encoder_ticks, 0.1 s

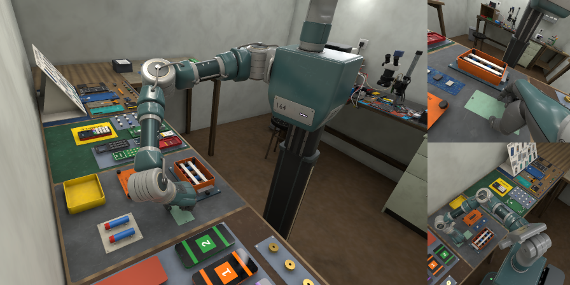R joints 84 23 -116 76 -61 93 65, 438 -119 15, -9 -28 -96, -98 21 3, 23, tips 16 21 124, 15 75 126, 6 44 71, -10 39 63, -21 40 58. Torso joints 744. Base. Camera 792 326 591, -64 -57 -52, -70 71 8
3000,2315,729,2914,1355,3104,2784,23,16,21,124,15,75,126,6,44,71,-10,39,63,-21,40,58,744,0,0,2048

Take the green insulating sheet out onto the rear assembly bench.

2998,2314,729,2911,1355,3105,2781,30,14,15,125,15,76,126,6,43,75,-10,40,66,-21,39,60,743,0,0,2048
